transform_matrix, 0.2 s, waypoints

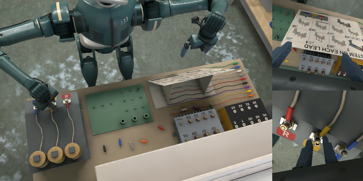R 339 -357 921, -9 -1 -100, 66 -75 -5, 22. L 330 349 1181, 0 0 -100, 0 100 0, 110. Base. Camera 763 -142 1987, -35 20 -92, 25 96 11
right matrix: 0.741 0.665 -0.092 0.339 0.667 -0.745 -0.009 -0.357 -0.075 -0.055 -0.996 0.921; gripper: 0.022
left matrix: -1.000 -0.002 0.000 0.330 -0.002 1.000 -0.001 0.349 0.000 -0.001 -1.000 1.181; gripper: 0.110
base: 0.000 0.000 0.000

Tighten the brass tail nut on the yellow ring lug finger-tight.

right matrix: 0.349 0.933 -0.090 0.339 0.937 -0.350 -0.004 -0.358 -0.035 -0.083 -0.996 0.920
left matrix: -1.000 -0.002 0.000 0.329 -0.002 1.000 -0.001 0.349 0.000 -0.001 -1.000 1.182
